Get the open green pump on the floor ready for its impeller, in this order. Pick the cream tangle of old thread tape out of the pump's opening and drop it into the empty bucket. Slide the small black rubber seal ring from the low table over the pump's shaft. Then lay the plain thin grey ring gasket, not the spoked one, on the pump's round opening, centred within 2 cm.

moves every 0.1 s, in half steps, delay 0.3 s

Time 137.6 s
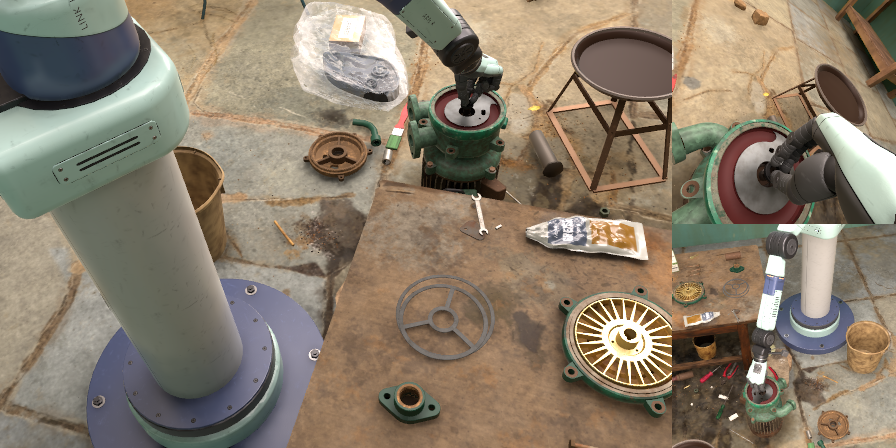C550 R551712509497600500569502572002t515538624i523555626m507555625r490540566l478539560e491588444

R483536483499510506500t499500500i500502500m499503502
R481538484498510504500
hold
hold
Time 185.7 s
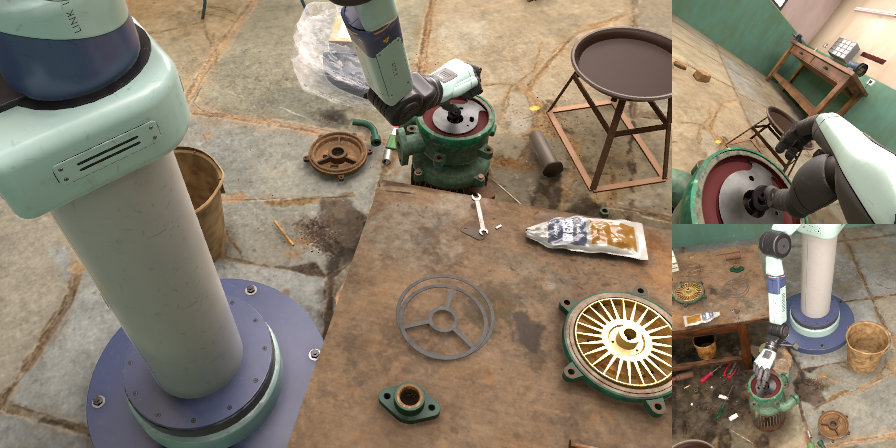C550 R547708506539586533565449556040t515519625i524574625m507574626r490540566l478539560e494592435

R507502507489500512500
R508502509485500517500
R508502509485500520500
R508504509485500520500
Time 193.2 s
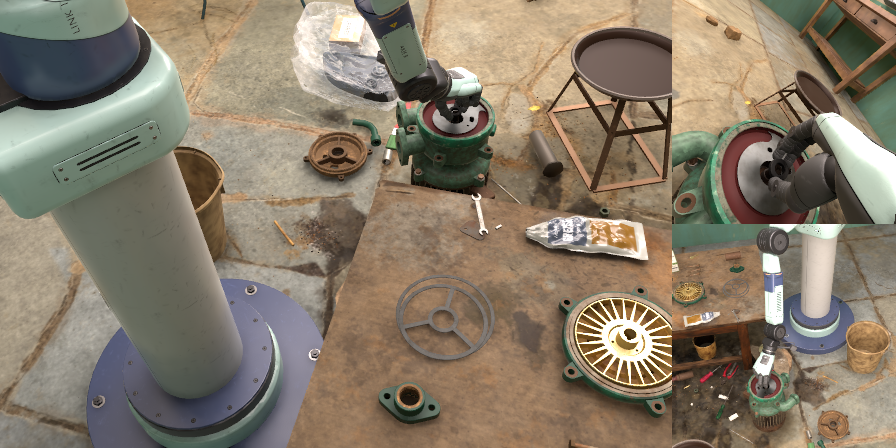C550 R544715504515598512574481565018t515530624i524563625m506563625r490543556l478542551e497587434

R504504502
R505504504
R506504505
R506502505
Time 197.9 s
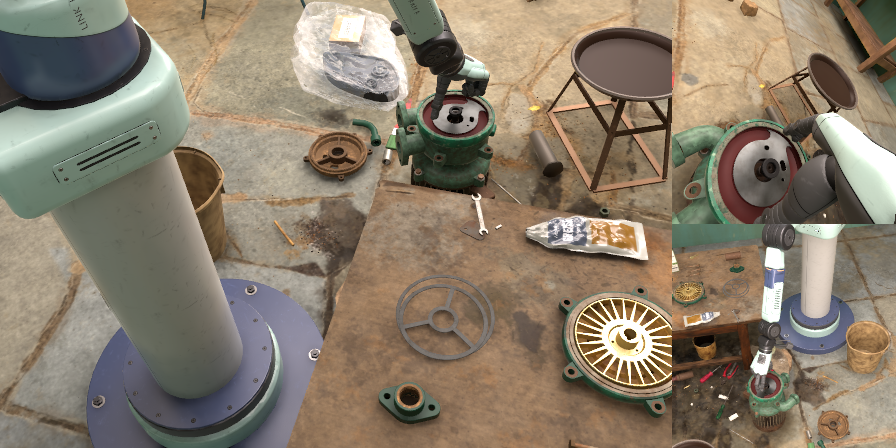C550 R543709502497600499575503566096t515488623i524606624m506606625r490541565l479539559e496574446

R482494481494500499500
R481494484
R484494487496500498500
R490496490497500499500
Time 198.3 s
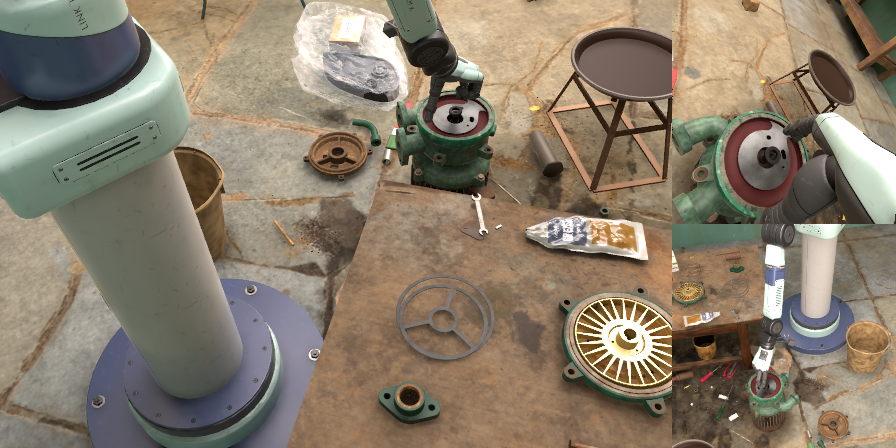C550 R540707499497600496575505566096t515488623i524606624m506606625r490540565l479539560e496570447

hold
hold
hold
hold
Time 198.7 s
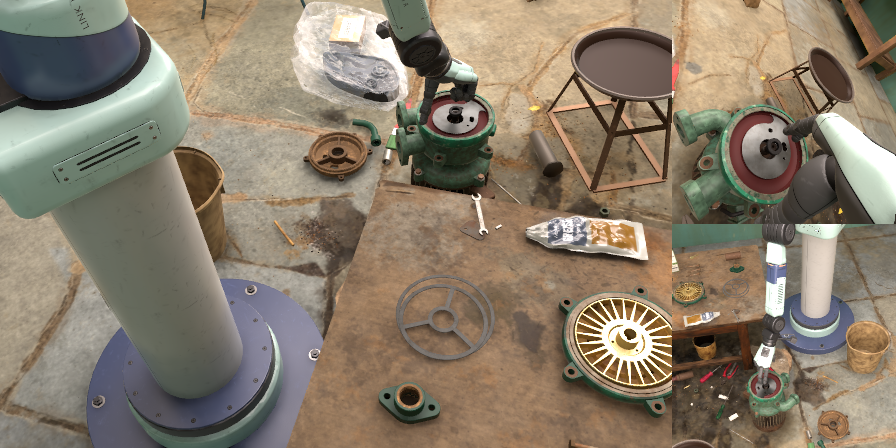C550 R537707496498600494575506565096t515488623i524606624m506606625r490540565l479539560e496566448

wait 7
R494504499
R492508498
R486514497
R485516496
R488516496
R493514497
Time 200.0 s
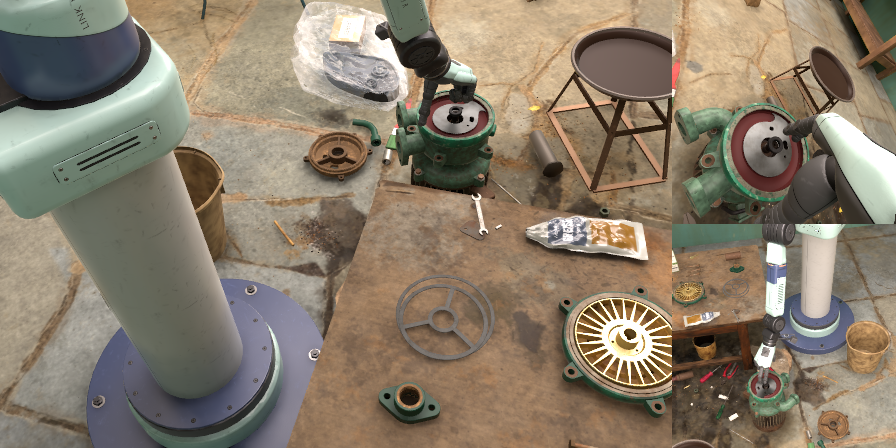C550 R536707496497600494575506565096t515488623i524606624m506606625r490540565l479539560e496567448

R499512498
R500510500
R500508500
R500508500
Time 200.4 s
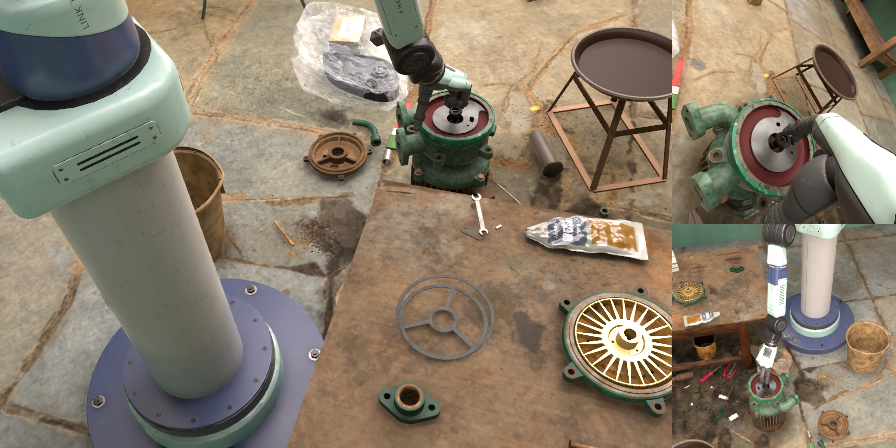C550 R534710496497600494575506565096t515488623i524606624m506606625r490540565l479539560e496569448

R499508498
R497508499
R496510498
R495512496m501500501
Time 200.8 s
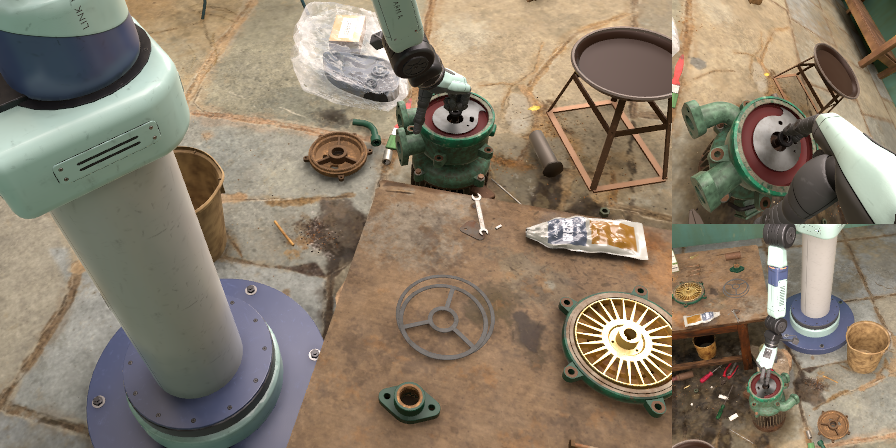C550 R534712495497600494575506565096t515488623i524606624m506606625r490540565l479539560e495570448

R494514495
R492516496
R491518494
R491518494i500498501m501498501
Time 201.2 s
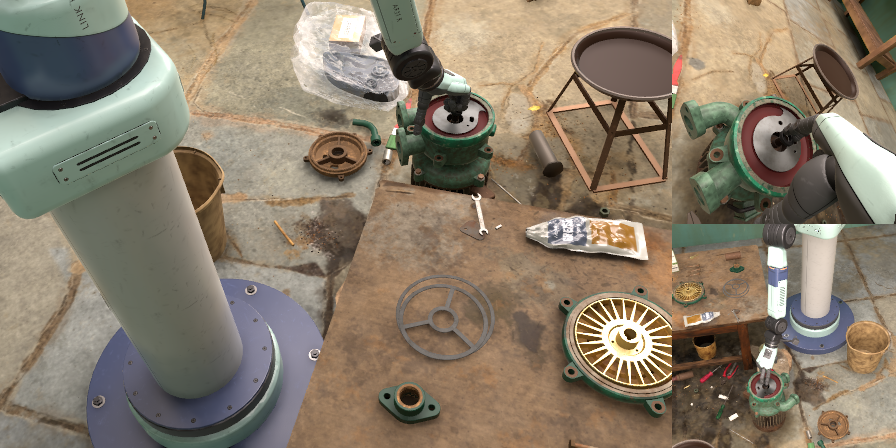C550 R534712496499600494576505565096t515488623i524606624m506607625r490540565l479539560e495571447

R490518492i500497501
hold
Ri500495502m500494502
Rm500493502
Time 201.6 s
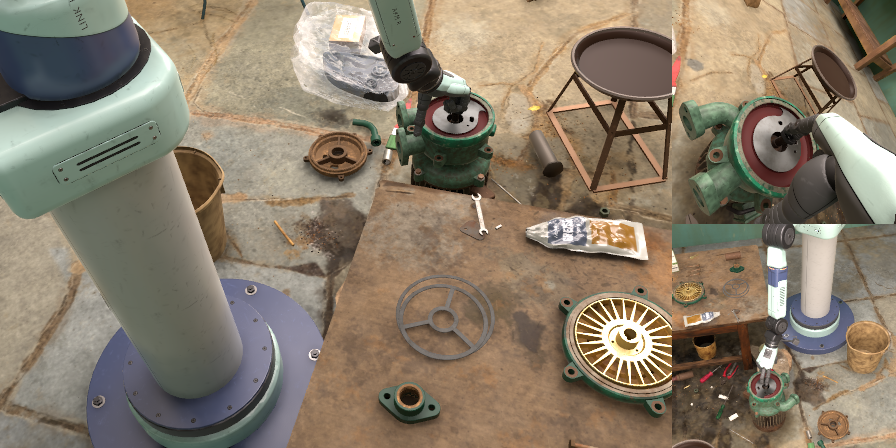C550 R534713495500600495576503565096t515488623i524608624m506609625r490540565l479539560e496572446

Ri500494502
Ri500493502m500492502
Ri500493502m500491502
R493510493i500493503
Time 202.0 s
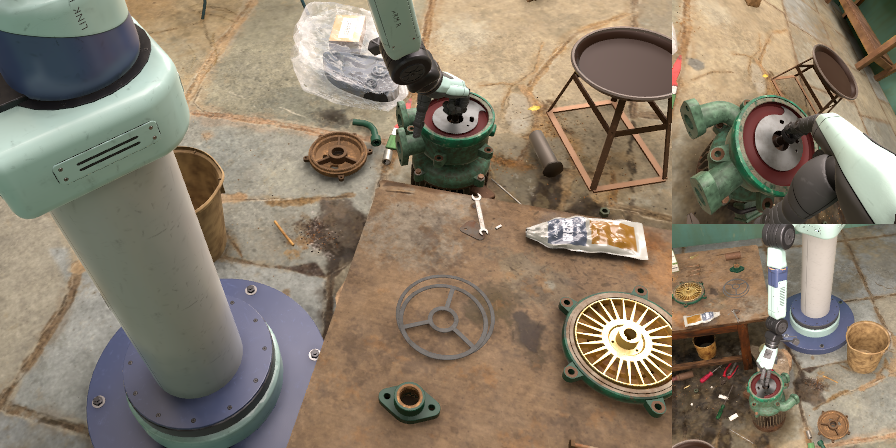C550 R534713495500600495576503565096t515488623i524609623m507610625r490540565l479539560e496573446

R490506492m500490502
R490504492i500492503
R490502492m500489501
R492502491m500489501
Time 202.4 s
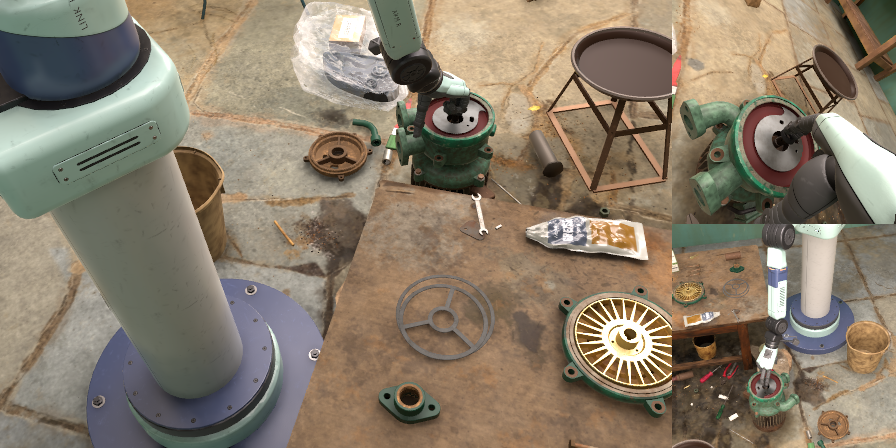C550 R534713495500600495576503565096t515488623i524608623m507610625r490540565l479539560e496573446

R492502491m500489501
R493502493i499494502
Rm499490502
R492502496
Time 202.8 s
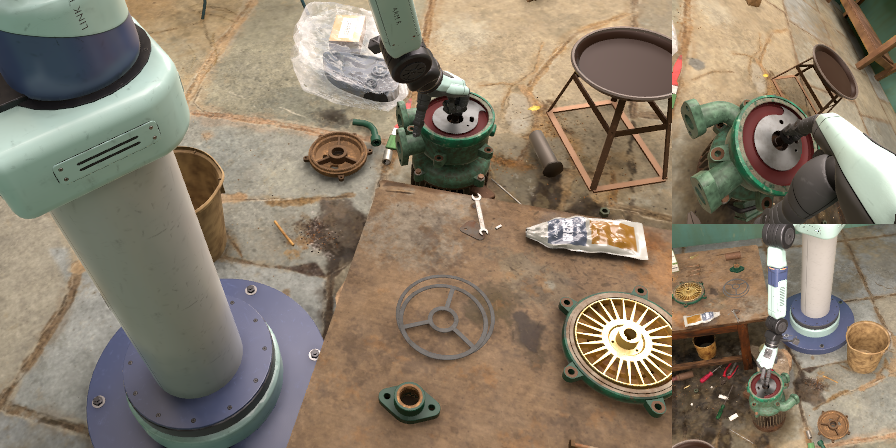C550 R534713495499600495575504565096t515488623i524605624m507607625r490540565l479539560e496572447

Ri499496501
Rm499492501
R494506495i500498501
Ri500499500
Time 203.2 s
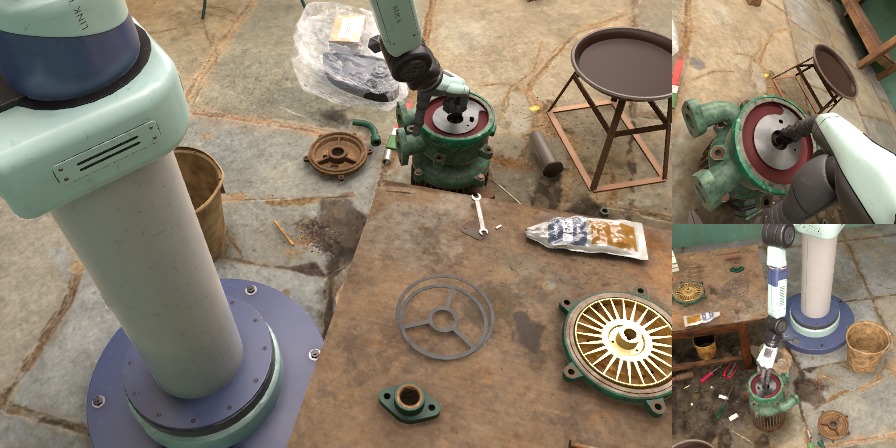C550 R534712495499600495575505566096t515488623i524604625m506605626r490540565l479539560e496571447

Ri501500500m500494501
hold
Ri501500500m500494501
hold
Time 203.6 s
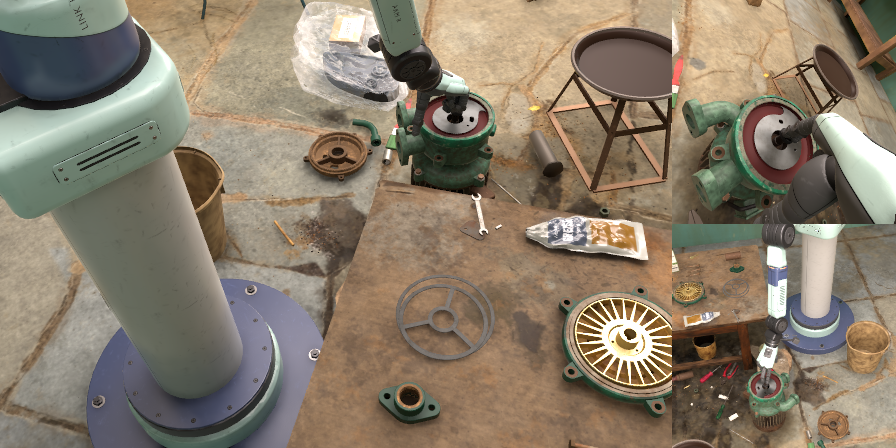C550 R534712495499600495575505566096t515488623i523603625m506605626r490540565l479539560e496571447

Rm500495500
Ri499500500
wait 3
Ri501500500m500495501
hold
hold
Rm500495502
hold
Ri500499500
hold
Ri499500500
Ri500501500
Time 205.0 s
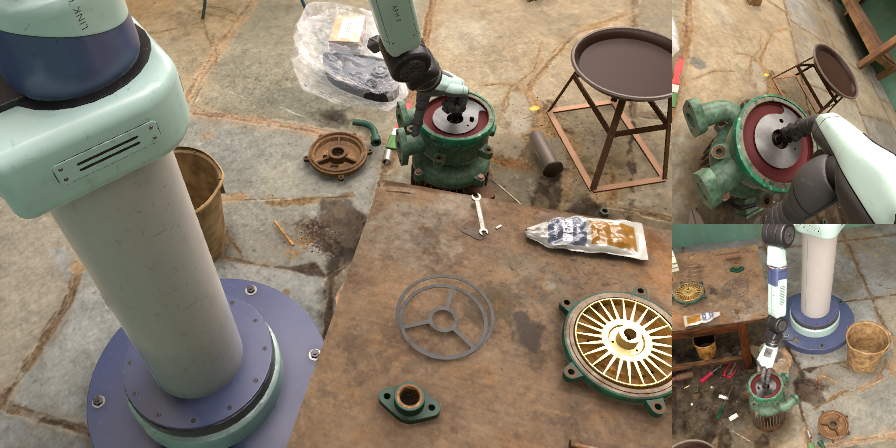C550 R533712495499600494575505566096t515488623i524605624m506606626r490540565l479539560e496571447

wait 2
Rm500496501
hold
R499502498
R500500500
R501498502m500496500
R502496503
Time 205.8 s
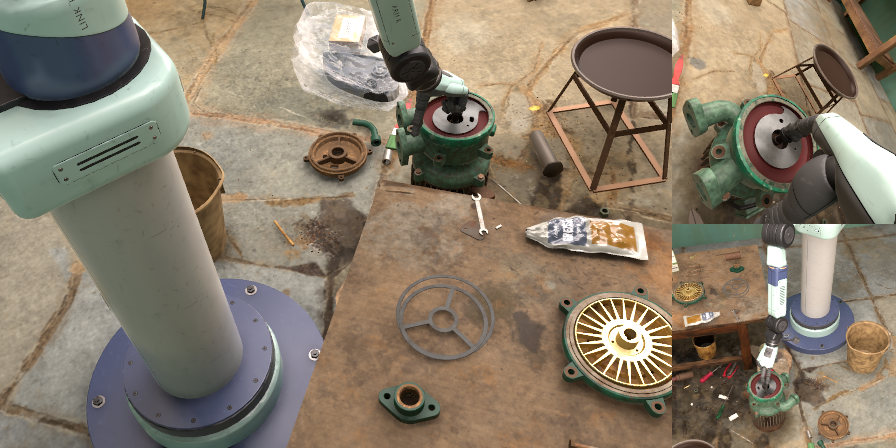C550 R533712495499600494575505566096t515488623i524606624m506606626r490540565l479539560e496571447

R502494503
R504490502t500514502i500492502m500492500
R505484504t500517501i500488501m500488499
R505482504t500515501i500487501m500489500
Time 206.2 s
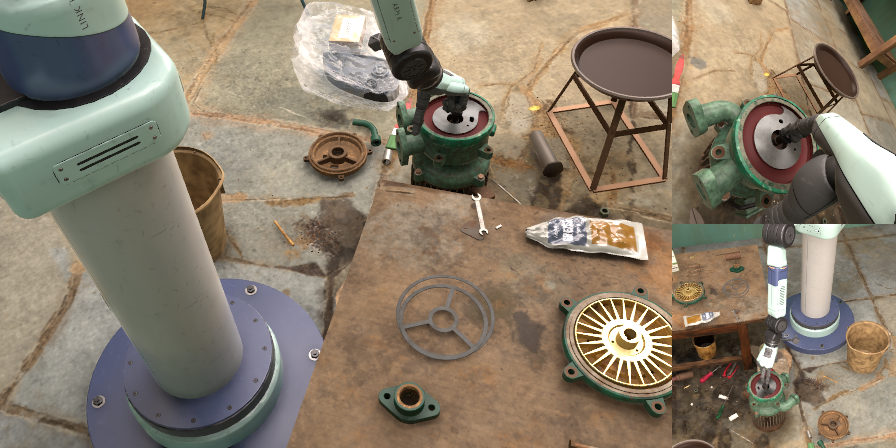C550 R534712495498600494575506565096t515488623i524606624m506603626r490540565l479539560e496570447

R506484505t500511500i500490499m500488500
R510490508498500501500t500514500i500489500m500488500
R512494511499500503500t500514500i500489500m500488500
R514498513498500504500t500511500i500488500m500488500
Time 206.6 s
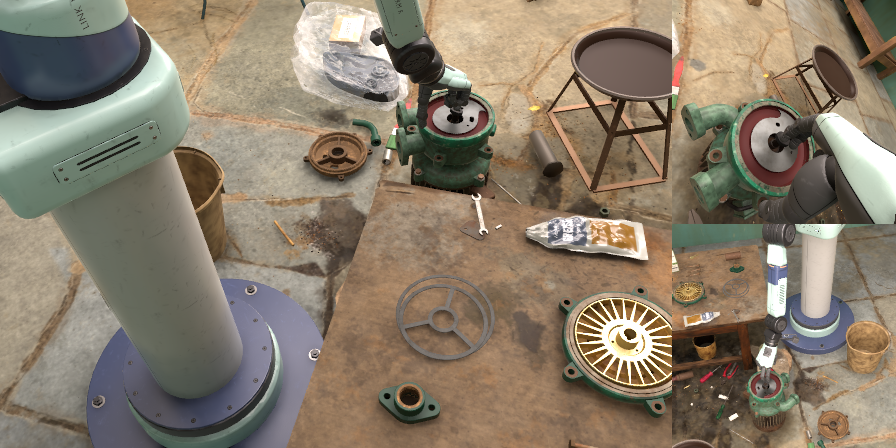C550 R534709496497600494575506565072t515504624i524593626m506591625r490540565l479539560e496568448

R514502510t500509500i500489500m500488500
R512502511499500503500t500502500i500489500m500495500
R511502509499500503500t500502500i500495500m500496500
R512502511t500499500i500499500m500499500
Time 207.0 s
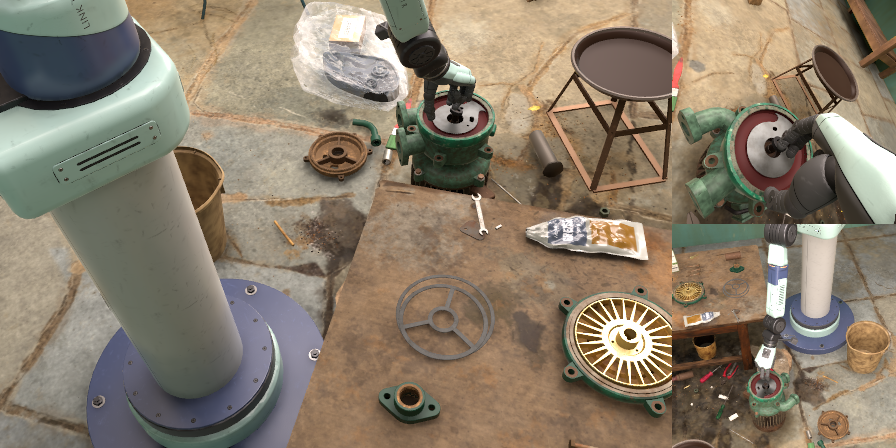C550 R536708497496600493575508565043t515519625i524578626m506576625r490540565l479539560e495567449

R512502511499500503500t500509498i499497499m500495499r500500499l500500499
R514502510t500501500i500498500m500499500r500500501l501500500
R512502511499500503500t500509498i500494499m500495499r500500499l500500499
R512502511t500498500i501500500m500501500r500500501l500500501
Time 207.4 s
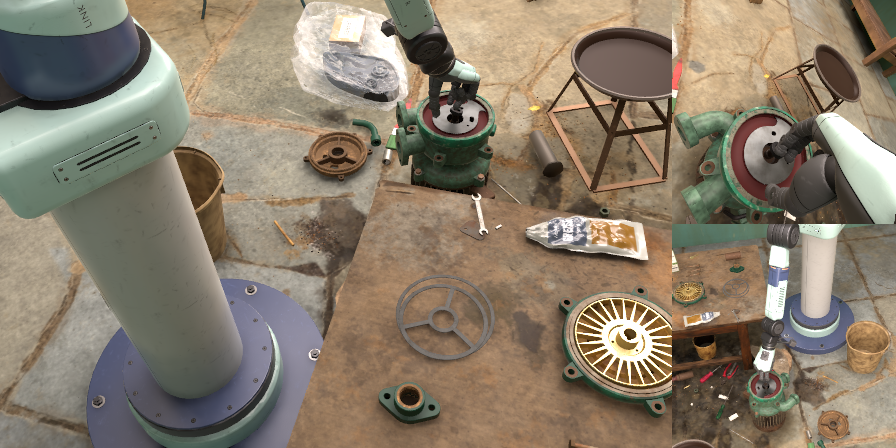C550 R538708499494600492575509565034t515522625i524572626m506570625r490540565l479539560e493569451

R512502511497500502500t500499500i500501500
R512502511t500496501
R512502511499500503500
R512504511499500503500
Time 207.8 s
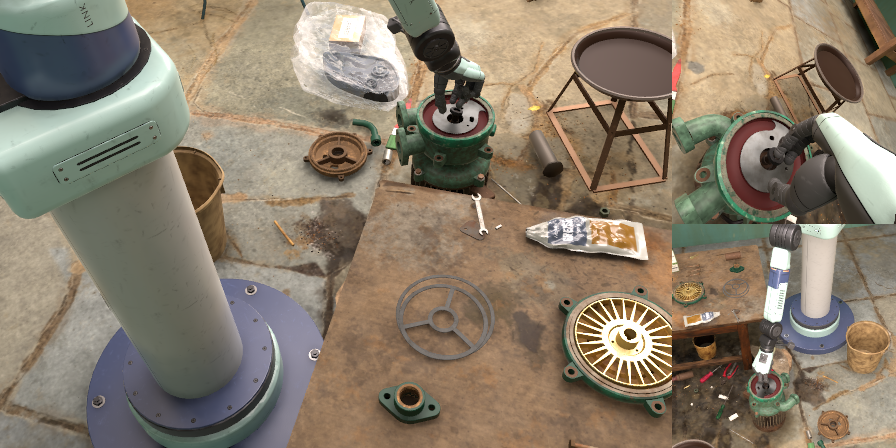C550 R541709501493599492575511565025t515527623i524568625m506567625r490540565l478539559e492571453

R514502510499500503500
R514502513
R514502510499500503500
R511504509
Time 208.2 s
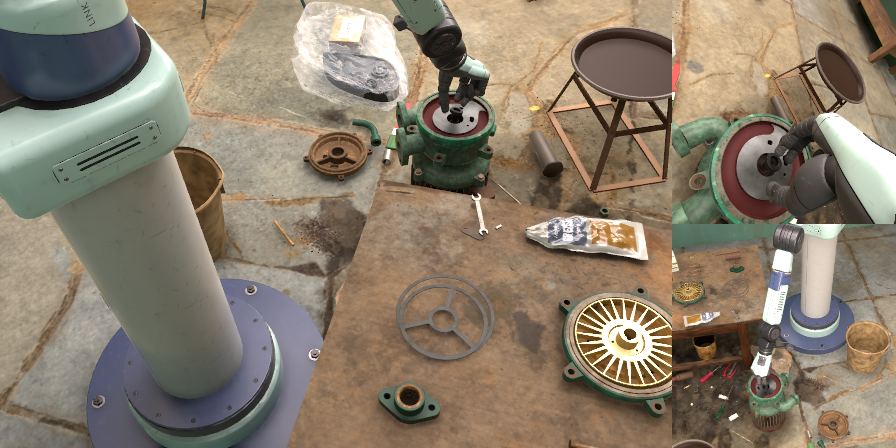C550 R543709503491599491575513565030t515524624i524569625m506569625r490540566l478539560e489574455

R511502509499500503500
R510500510
R506500505498500501500
hold
